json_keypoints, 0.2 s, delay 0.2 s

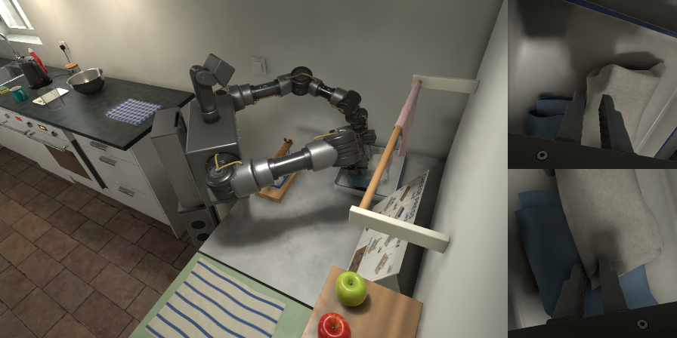R 635 -21 42, 48 15 -87, 76 -56 32, 17. L 703 85 41, 22 -25 -94, 80 -50 32, 17. Base. Camera 172 -985 1026, 0 75 -66, 98 -12 -14
{"right": {"points": [578.2, -38.9, 145.6, 621.4, -10.6, 35.7, 649.2, -31.2, 47.4]}, "left": {"points": [676.4, 114.9, 154.6, 718.1, 75.9, 47.5, 688.2, 94.4, 35.5]}, "base": [0.0, 0.0, 0.000]}

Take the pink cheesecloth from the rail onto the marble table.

{"right": {"points": [574.8, -37.1, 150.5, 614.6, -6.3, 39.2, 649.1, -31.8, 53.7]}, "left": {"points": [673.4, 116.8, 159.5, 718.2, 76.0, 53.5, 682.2, 98.3, 39.2]}, "base": [0.1, 0.0, 0.000]}
